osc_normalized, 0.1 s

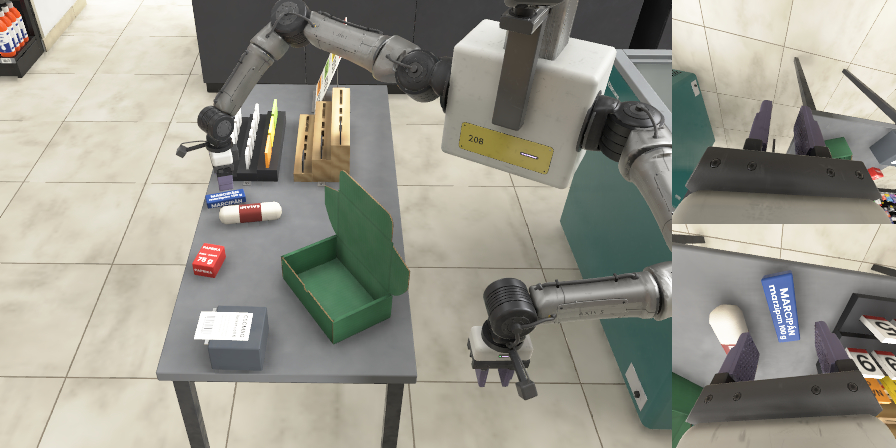R 243 -707 85, 0 0 -100, -66 -75 0, 70. L 563 175 189, 0 0 -100, 53 -85 0, 30. Base. Camera 1285 287 1108, -65 -39 -65, -52 85 0

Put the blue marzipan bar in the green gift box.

[0.001, 0.000, -0.008, 0.000, 0.000, 0.000, -0.49, 0.000, 0.000, 0.000, 0.000, 0.000, 0.000, 0.36, 0.000, 0.000, 0.000]
